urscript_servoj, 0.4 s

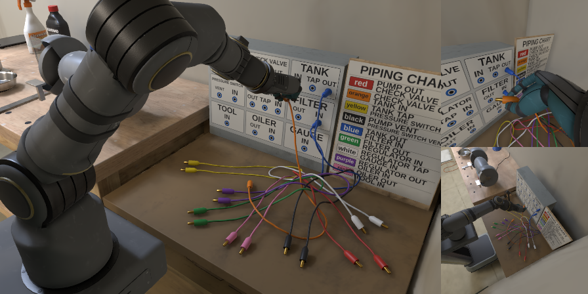R joints 79 39 82 115 72 -40 -37, 578 -108 234, 62 28 -73, 44 -90 3, 1, tips 11 31 104, 17 50 105, 6 38 52. Torso joints 543. Base. Camera -119 -434 550, 69 51 -51, 59 -81 -1
servoj([1.3771, 0.6871, 1.4344, 2.0109, 1.2642, -0.6973, -0.6494])
rq_move(253)
set_thumb([0.011, 0.031, 0.104])
set_index([0.017, 0.050, 0.105])
set_middle([0.006, 0.038, 0.052])
set_torso([0.543])
set_base([0.000, 0.000, 0.0000])

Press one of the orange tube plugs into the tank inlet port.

servoj([0.8834, 0.7337, 1.2171, 1.7280, 1.3977, -1.1917, -0.4193])
rq_move(254)
set_thumb([0.016, 0.049, 0.097])
set_index([0.017, 0.031, 0.097])
set_middle([0.006, 0.038, 0.053])
